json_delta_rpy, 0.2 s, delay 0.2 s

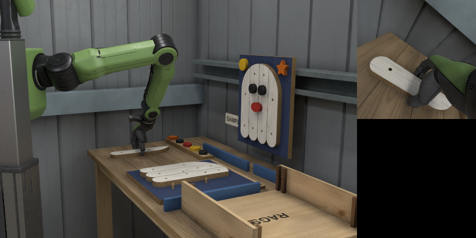R 422 -327 20, 0 0 -100, 83 55 0, 61, tips 15 9 124, 24 84 125, 7 85 125, -10 40 66. Base. Camera -1264 -794 486, 97 17 -19, 17 -98 0

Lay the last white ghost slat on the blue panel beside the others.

{"arm": {"grip": 0.49, "thumb": {"thumb_x": 0.1, "thumb_y": -2.3, "thumb_z": 0.1}, "index": {"index_x": 0.0, "index_y": -4.4, "index_z": 0.0}, "middle": {"middle_x": 0.0, "middle_y": -3.5, "middle_z": 0.0}}}
